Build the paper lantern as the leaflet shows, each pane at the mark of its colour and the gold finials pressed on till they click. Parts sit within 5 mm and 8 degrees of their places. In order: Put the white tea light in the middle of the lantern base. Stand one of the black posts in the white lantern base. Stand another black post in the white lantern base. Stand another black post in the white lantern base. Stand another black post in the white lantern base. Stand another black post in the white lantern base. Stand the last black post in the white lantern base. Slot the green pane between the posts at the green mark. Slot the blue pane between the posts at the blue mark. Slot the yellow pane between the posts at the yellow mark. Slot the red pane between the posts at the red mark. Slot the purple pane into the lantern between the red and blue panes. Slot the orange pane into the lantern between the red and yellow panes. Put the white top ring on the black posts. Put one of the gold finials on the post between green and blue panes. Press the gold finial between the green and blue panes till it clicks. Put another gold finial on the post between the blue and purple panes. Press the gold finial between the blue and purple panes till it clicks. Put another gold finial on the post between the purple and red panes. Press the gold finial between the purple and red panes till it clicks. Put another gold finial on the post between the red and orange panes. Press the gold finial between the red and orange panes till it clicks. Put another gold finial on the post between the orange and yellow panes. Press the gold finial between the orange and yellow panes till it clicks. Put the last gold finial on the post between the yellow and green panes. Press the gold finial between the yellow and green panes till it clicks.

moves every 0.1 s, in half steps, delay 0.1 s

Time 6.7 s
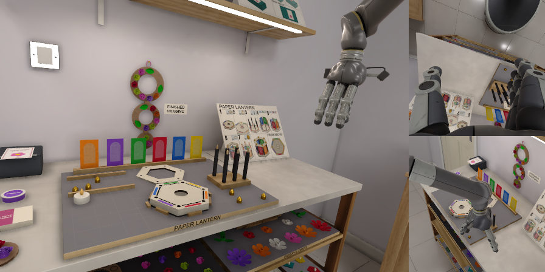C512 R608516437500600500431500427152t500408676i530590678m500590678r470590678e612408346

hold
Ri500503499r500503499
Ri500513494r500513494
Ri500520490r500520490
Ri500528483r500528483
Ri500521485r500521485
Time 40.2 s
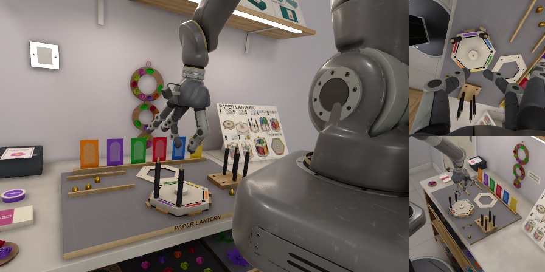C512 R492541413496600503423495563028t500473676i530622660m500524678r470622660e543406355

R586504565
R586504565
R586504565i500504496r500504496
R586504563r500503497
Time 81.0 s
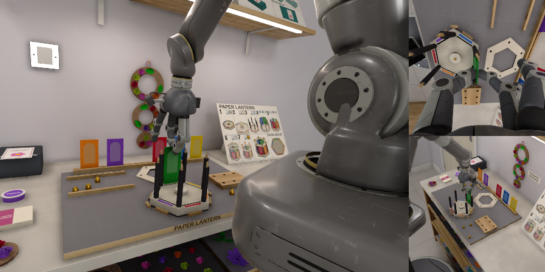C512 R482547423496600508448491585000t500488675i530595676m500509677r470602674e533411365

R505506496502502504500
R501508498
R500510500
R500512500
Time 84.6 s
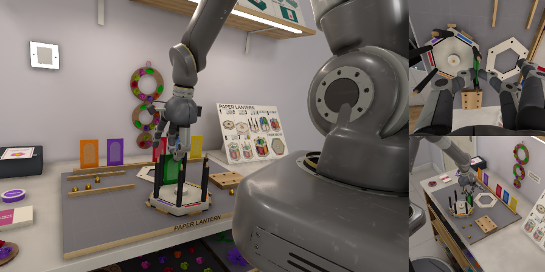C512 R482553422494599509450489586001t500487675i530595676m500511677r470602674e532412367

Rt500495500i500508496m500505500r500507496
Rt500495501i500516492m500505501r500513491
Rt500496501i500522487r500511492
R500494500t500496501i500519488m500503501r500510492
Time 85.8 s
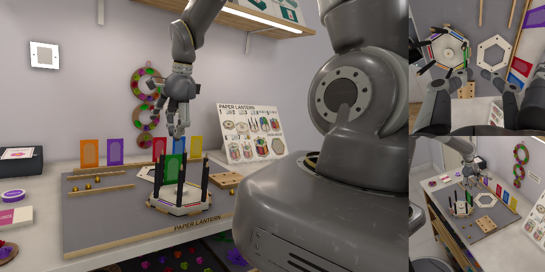C512 R479537432494599509450490586016t500479676i530625657m500519678r470624657e535410363

R490516599500500497500
R496518601500500497500
R502518603498500499500
R506518604498500499500
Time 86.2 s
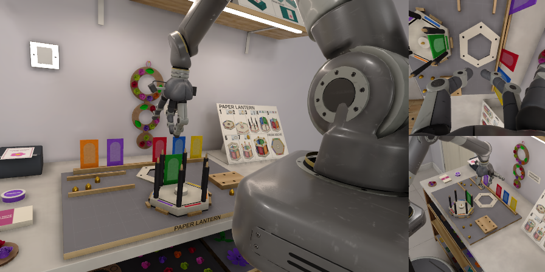C512 R477541454497600507449493586016t500479676i530625657m500519678r470624657e529419379

R507518602498500499500
R507516599
R505516598500500500500
R503514581
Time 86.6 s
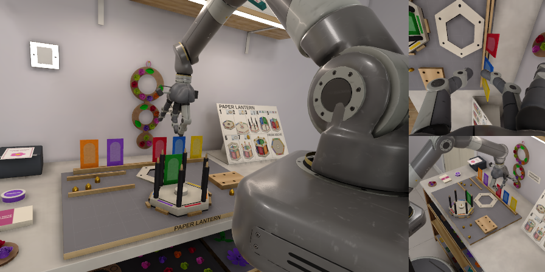C512 R479544477498600504449495586016t500479676i530625657m500519678r470624657e526432395

R502512558
R499504532501500498500
R499500512
hold
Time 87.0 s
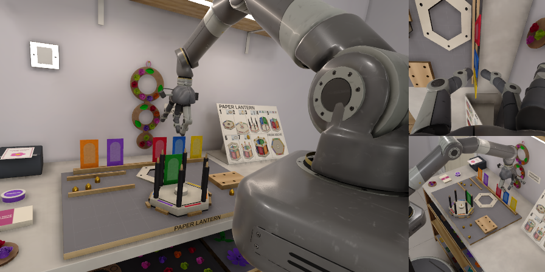C512 R479547488499600504449496586016t500479676i530625657m500519678r470624657e524443404

R501500498502500501500
hold
hold
hold
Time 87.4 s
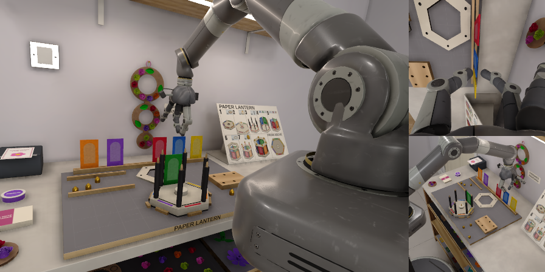C512 R479547488498600504449495586016t500479676i530625657m500519678r470624657e524443403

hold
R499510502
R498522503498498499500t500504500m500496500
R499530502t500505500m500495500
R500532500t500505500
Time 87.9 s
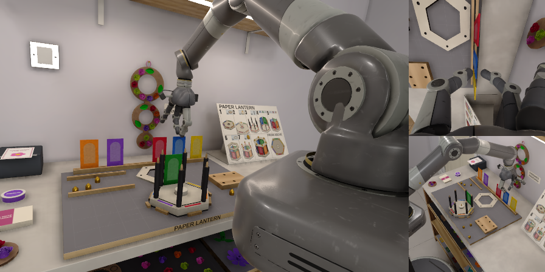C512 R479549488498600504448496586015t500479676i530625657m500518678r470624657e523444404

R500522500t500501500m500498500
R500512500t500504499i500498502m500494498r500498502
Rt500502499i500499500m500498499r500500501
R500502500499500502500t500505498i500498502m500493497r500497503
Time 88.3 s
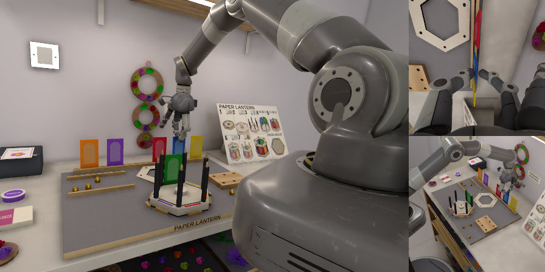C512 R479554489499600504448496585006t500484676i530625657m500513678r470624657e523447406

R500500500t500501500i500500499m500500501r500500499
Rt500503499i500501499m500496499r500499501
Rt500506498i500497502m500491497r500498502
Rt500507497i500494505m500488495r500494504
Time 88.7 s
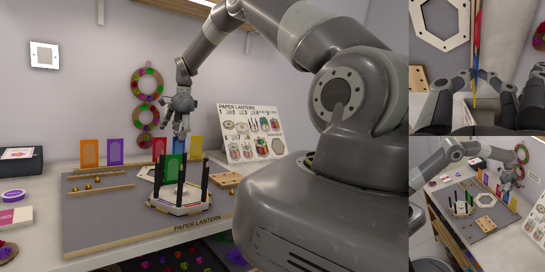C512 R479554489498600503448496585001t500486675i530620661m500511677r470620661e523447406

Rt500508497i500493505r500491507
Ri500495504m500489495r500492506
Ri500496503r500492505
Ri500494504r500493505
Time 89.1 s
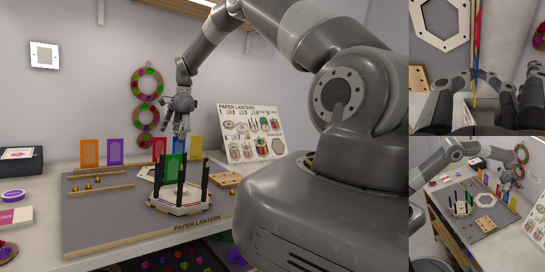C512 R479554488498600503448496585000t500487675i530612667m500509676r470613667e523447406

Ri500497502r500493504
R500498500r500494504
R500490500i500498501r500497502
R500478500r500497501
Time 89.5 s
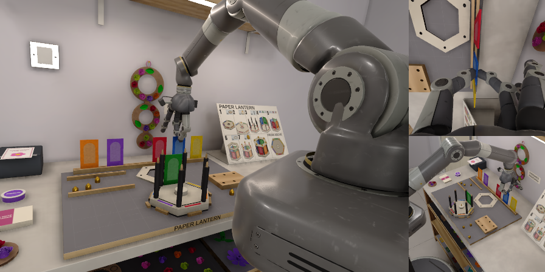C512 R479554488498600503448496585000t500487675i530608670m500509676r470604672e523447406

R500456500r500499500
R499438494500498500500i500497502
R496446475500492500500i500497502r500497501
R492464450500486500500e515454469
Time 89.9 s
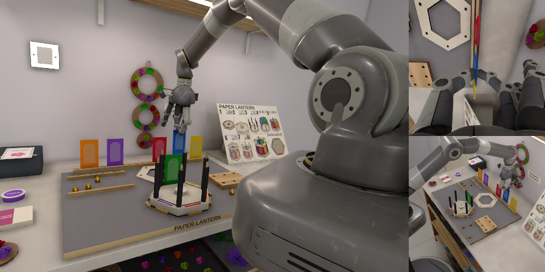C512 R479545488498600503448496585000t500487675i530605672m500509676r470602673e524443404

R483478425500476500500i500499500r500495502e518446459
R476486411502468501500i500501499r500495502
R469488403502464501500i500500499
R466488404500462500500i500497501
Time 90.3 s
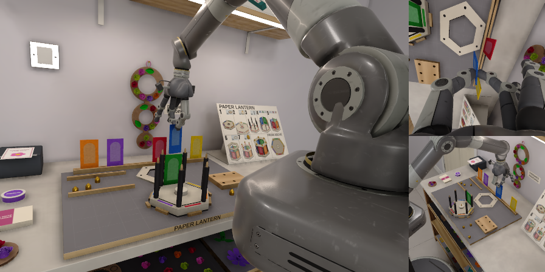C512 R475539473496600504434495575000t500487675i530602673m500509676r470597675e527431394

R468488405500460500500
R470490406499460502500i500494503
R472488406499460502500
R476488403500458503500
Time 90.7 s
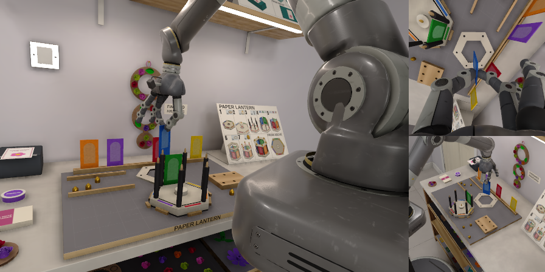C512 R468537451494600504414493551000t500487675i530599674m500509676r470595676e529421383

R483488401500458503500
R493488401499460502500
R505490405499464502500
R515496412499470502500
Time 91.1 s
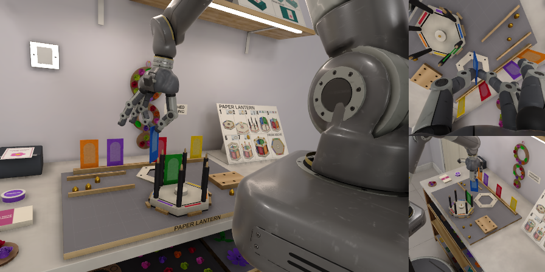C512 R464534429492600502402491521000t500487675i530596676m500509676r470595676e533414372

R519516430497476500500
R519540447497484500500
R516554462497490500500
R517552470500492500500
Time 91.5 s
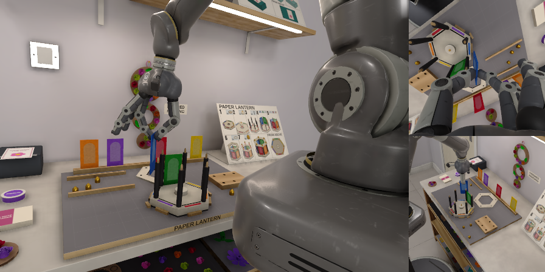C512 R468538413491600500400491501000t500487675i530596676m500509676r470595676e537410364

R517536480500494500500
R516520492
R517510497
R517504500
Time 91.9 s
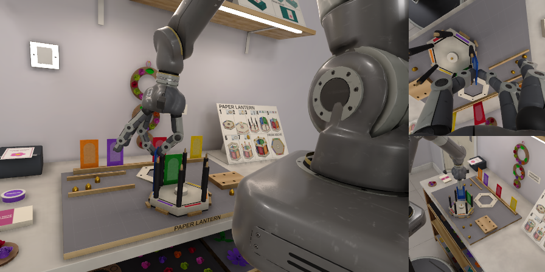C512 R471546408490600500400490497000t500487675i530596676m500509676r470595676e536410366

R512500501
hold
hold
R498500499
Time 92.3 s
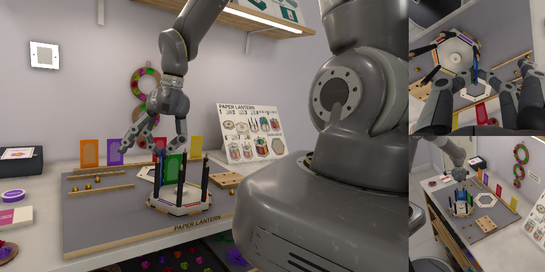C512 R474547408490600500400490497000t500487675i530596676m500509676r470595676e537410365

hold
hold
hold
R500502500
R500504500
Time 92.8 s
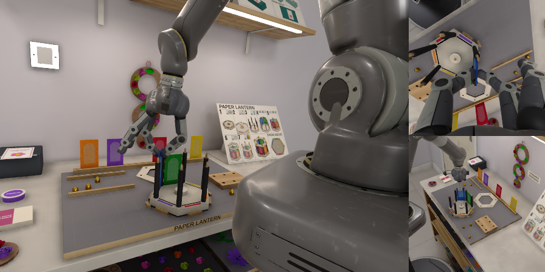C512 R474547408491600500400491497000t500487675i530596676m500509676r470595676e537410365

R498508499
R498510499
R500510500
R502510501
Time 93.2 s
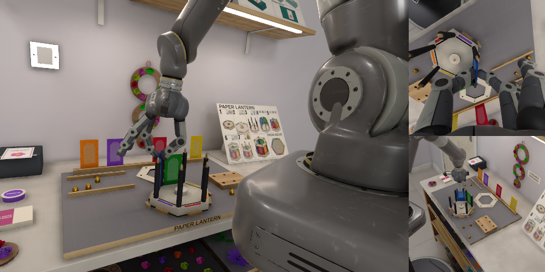C512 R473549408491600500400491497000t500487675i530596676m500509676r470595676e537410366

R502510501
R500510500
R500510500
R500510500
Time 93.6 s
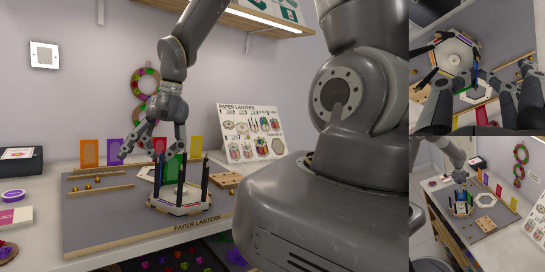C512 R473551408491600500400491497000t500487675i530596676m500509676r470595676e536411368

R500510500t500503499i500499500m500494498
Rt500501500i500501500m500499500
R500502500t500499500i500501500m500501500
Rt500497500m500503500
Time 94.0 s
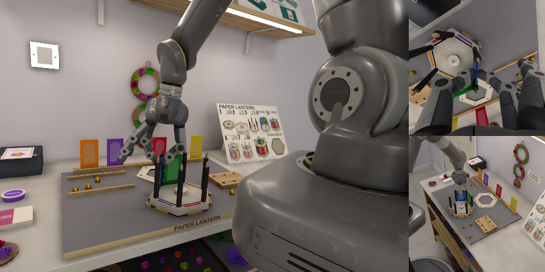C512 R473553408491600500400491497000t500487675i530597676m500510677r470595676e535412369

Rt500496499i500499500m500504499
Rt500496500
Ri500509495m500504500r500510495
Rt500497501i500517490m500504501r500519489
R500494500t500497501i500517490m500504502r500520488
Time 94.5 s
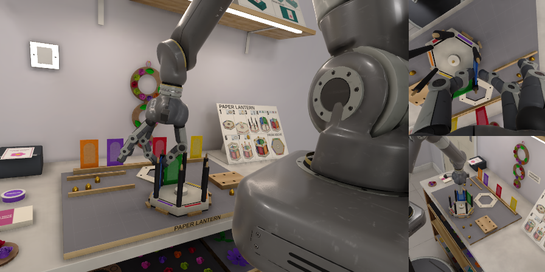C512 R473553408491600500400491497008t500483675i530598675m500514676r470596675e535412369

R500486500t500497501i500516489m500503501r500518488
R500466500i500513490m500502501r500513491
R502440501i500510492r500508493
R506430519t500499500m500501500r500504496
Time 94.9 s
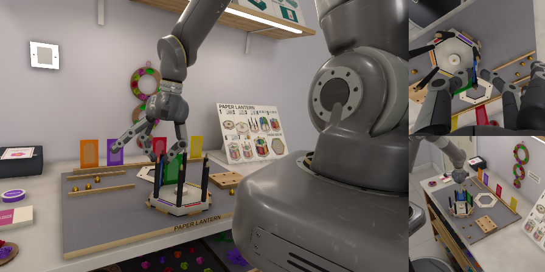C512 R473549408490600500400490497014t500480676i530618662m500518678r470620661e537411367

R513436547
R519454576r500502499
R523474594i500501499e512514541
R524494599498504499500
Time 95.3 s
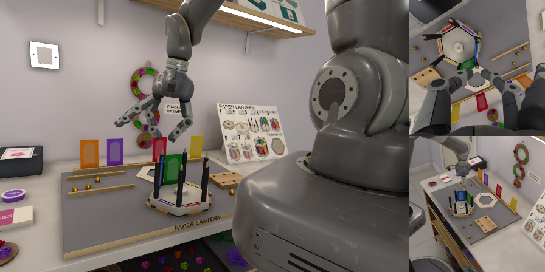C512 R476535418490600500401490497016t500479676i530624658m500519678r470625657e541408363

R527508602500508500500
R526514600501518498500
R526516600501532498500
R526518600501544498500
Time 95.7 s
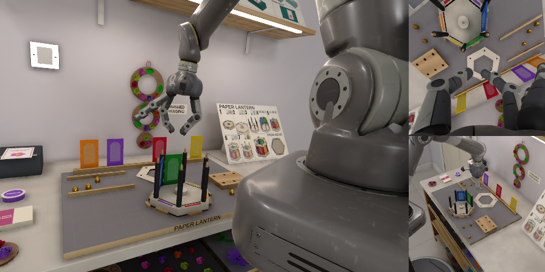C512 R482536440491600500401491505016t500479676i530625657m500519678r470625657e541414376

R526520600501550498500
R524518599501552498500
R524518599501554496500
R524518599501554496500
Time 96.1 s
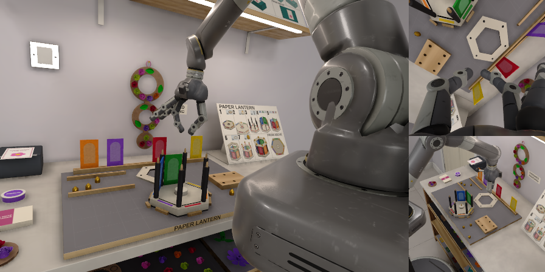C512 R488540463493600502409493540016t500479676i530625657m500519678r470625657e538423388

R524518599501554498500
R527518599501550498500
R525518598501544498500
R519516583500536500500
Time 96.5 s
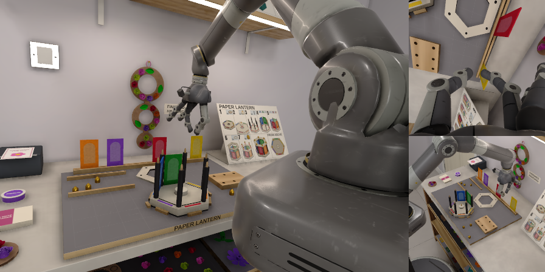C512 R494544485497600503432495574016t500479676i530625657m500519678r470625657e533435401

R513510557500524500500
R508504530503512500500
R503500512503504500500
hold
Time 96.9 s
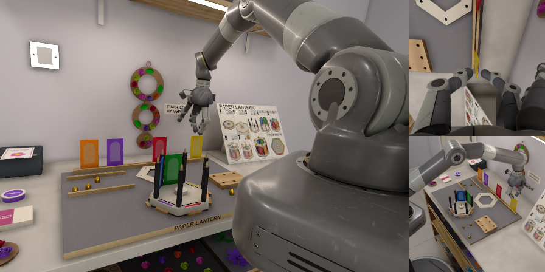C512 R497547499498600503449496586016t500479676i530625657m500519678r470625657e531446409

hold
hold
hold
hold
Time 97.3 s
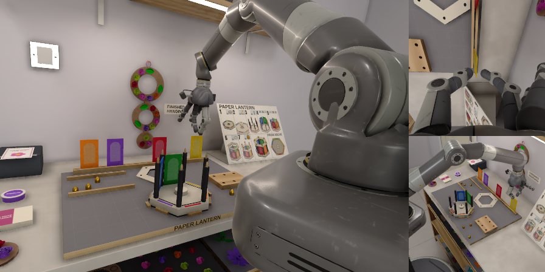C512 R497546499498600504449496586016t500479676i530625657m500519678r470625657e531447409

hold
R498510499
R497522500t500504500m500496500
R497530500t500505500m500495500
R499530502
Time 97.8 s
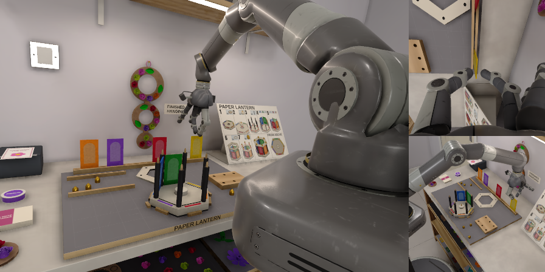C512 R497549499498600503449496586015t500480676i530625657m500518678r470625657e531448409

R500524500t500501500m500498500
R500514500t500504499i500497502m500494498r500498501
Rt500501499i500500501m500498499r500499500
R501500498t500505498i500497503m500493497r500498501
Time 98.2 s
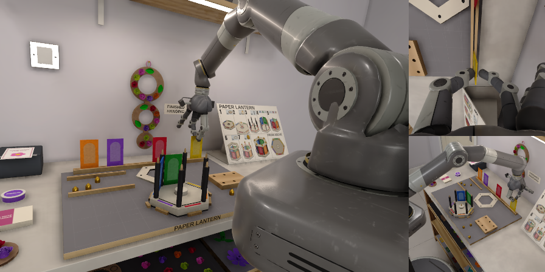C512 R496554499498600503449496586006t500484676i530624657m500513678r470624658e530450410

Rt500500501i500502499m500500501r500502499
Rt500503499i500498502m500496499r500499501
Rt500506498i500494505m500491497r500494505
Rt500508497i500493506m500489495r500493506
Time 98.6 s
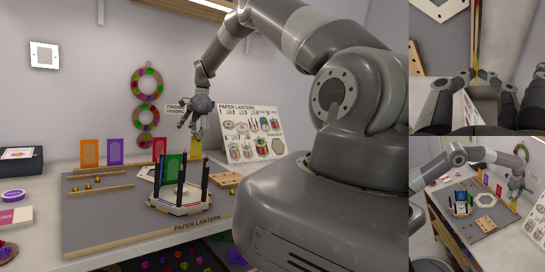C512 R497554499498600504449496586001t500486675i530624658m500510677r470624658e530450410

Rt500508497i500492506m500489495r500492506
Ri500492506r500492506
Ri500492506r500492506
Ri500492505r500492505
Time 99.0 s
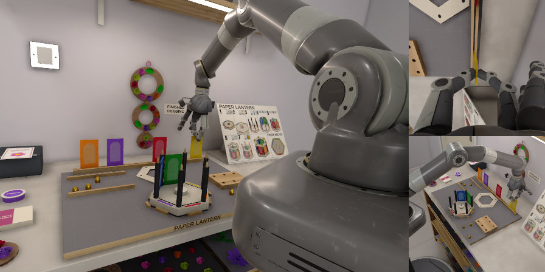C512 R497554499498600504449496586000t500487675i530614666m500509676r470614665e530450410

Ri500493505r500492505
R500498500r500492505
R500488500i500496502r500492505
R500476500i500501499r500493504
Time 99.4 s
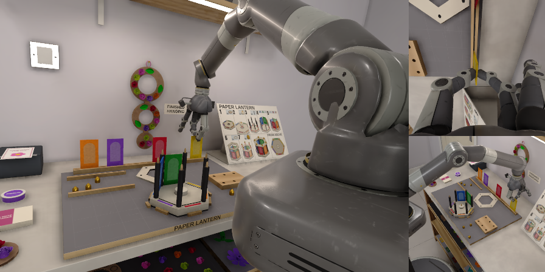C512 R497554499498600504449496586000t500487675i530607671m500509676r470605671e530450410

R500454497
R499440494500502500500i500498501
R502452474500508500500
R502476450500516500500e510448465
